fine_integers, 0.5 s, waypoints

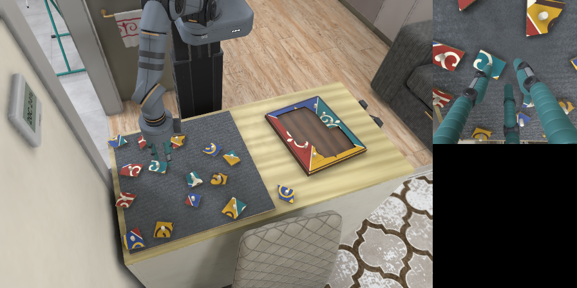R 534 -286 67, 0 1 -100, -70 71 1, 44. Base. Camera 1136 -298 921, -56 19 -81, 31 95 0
53438,-28641,6660,11924,-29058,-115,4395,0,0,0

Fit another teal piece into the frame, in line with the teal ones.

53372,-31820,6005,11893,-29062,36,4394,-1,-2,0
